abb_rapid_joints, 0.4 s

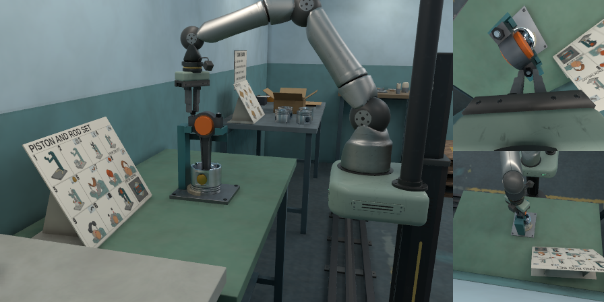R joints 23 31 36 85 -19 70 -134, 598 10 1071, 1 -1 -100, 51 86 0, 18. Torso joints 522. Camera 128 1315 1269, 25 -94 -24, -96 -26 1
MoveAbsJ [23.2,31.0,35.7,84.8,-19.2,69.6,-134.1], vmax, fine, tool0;
g_MoveTo 18.5;
Set_torso [522.1];

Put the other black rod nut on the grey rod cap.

MoveAbsJ [15.5,28.9,23.9,84.8,-13.0,68.9,-85.5], vmax, fine, tool0;
g_MoveTo 0.0;
